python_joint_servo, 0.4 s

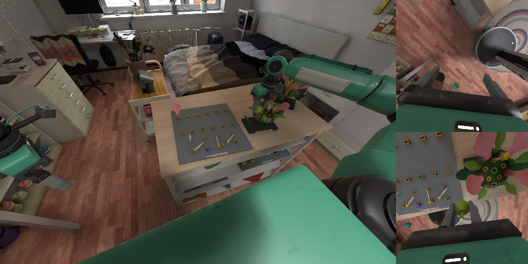R joints 105 82 -102 112 93 -91 38, 489 -468 1044, 0 0 -100, -14 -99 -1, 31. L joints 98 66 -81 133 -77 100 -168, 410 284 1103, -1 1 -100, -83 -55 0, 110. Torso joints 659. Base. Camera 135 -19 1449, 60 -24 -76, -36 -93 1
right.servo_j([1.832, 1.425, -1.774, 1.947, 1.629, -1.592, 0.664])
right.gripper.move(0.031)
left.servo_j([1.719, 1.151, -1.421, 2.323, -1.337, 1.745, -2.930])
left.gripper.move(0.110)
torso.move(0.659)
base.move(0.000, 0.000, 0.000)

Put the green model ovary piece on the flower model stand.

right.servo_j([1.862, 1.422, -1.825, 1.668, 1.616, -1.587, 0.386])
right.gripper.move(0.000)
left.servo_j([1.721, 1.151, -1.420, 2.322, -1.334, 1.747, -2.931])
torso.move(0.658)
